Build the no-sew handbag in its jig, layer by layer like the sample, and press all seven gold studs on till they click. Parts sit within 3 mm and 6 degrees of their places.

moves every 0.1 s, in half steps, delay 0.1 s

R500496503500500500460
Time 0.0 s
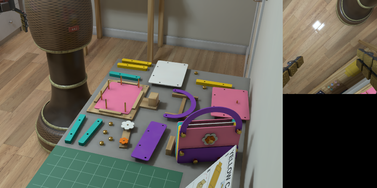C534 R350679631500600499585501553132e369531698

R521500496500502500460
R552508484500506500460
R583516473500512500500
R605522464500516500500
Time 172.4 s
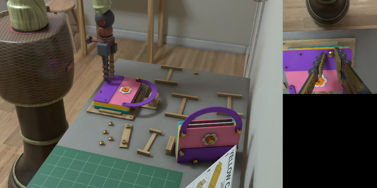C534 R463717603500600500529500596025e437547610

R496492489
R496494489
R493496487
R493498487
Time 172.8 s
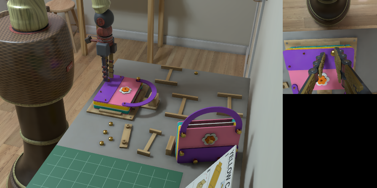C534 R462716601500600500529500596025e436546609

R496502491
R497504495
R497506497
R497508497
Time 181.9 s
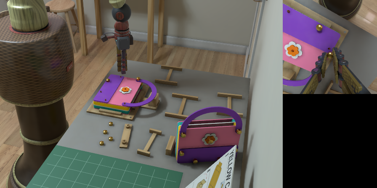C534 R479715614500600500478500598015e442548618

hold
hold
hold
R498506498
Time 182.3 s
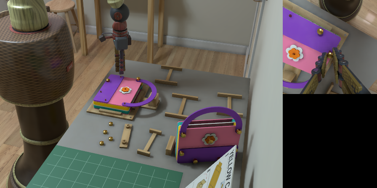C534 R478715613500600500478500598015e442547618

R498516498
R498516500
R498510500
R496506499
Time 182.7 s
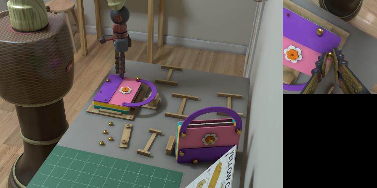C534 R478718613499600500478500598015e444550617

R496504499
R498502498
hold
hold
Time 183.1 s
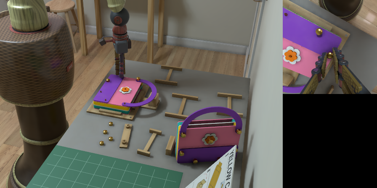C534 R478719613500600500478500598015e445551617

hold
R498498498
R498500498500500498500
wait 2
R498500500500500500510
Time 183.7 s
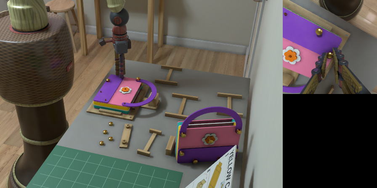C534 R478720613500600500478500598015e445551617

hold
hold
R498498498
hold
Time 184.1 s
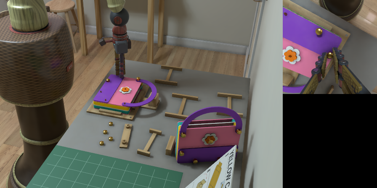C534 R478720613500600500478500598015e445551618

R498498498
R498496498
R498492498
R497488497
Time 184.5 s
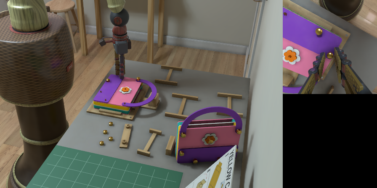C534 R478720613500600500478500598025e445551617

R497486497
R499486496
R499488494
R498490492
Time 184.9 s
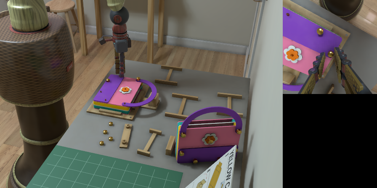C534 R478718613500600500478500598025e444549617

R500492490
R499494488
R499496488
R499498488
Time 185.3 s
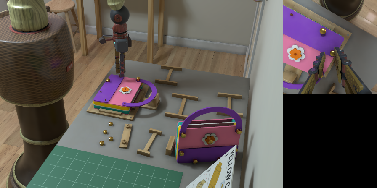C534 R478716611500600500478500598025e443549616

R501498487
R500502492
R499506496
R497508497
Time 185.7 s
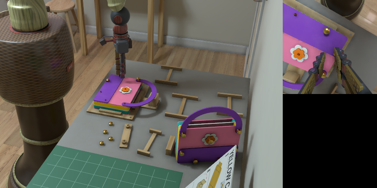C534 R479717609500600500478500598025e443549615

R497510497500500500500
R498514498
R498518498
R497522497
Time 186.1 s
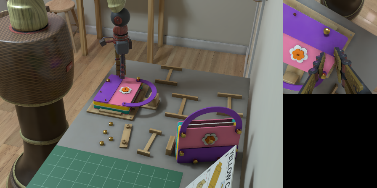C534 R479717609500600501478499598025e444550614

R499526496
R497530497
R500498498500500500500
R499498496498500498500
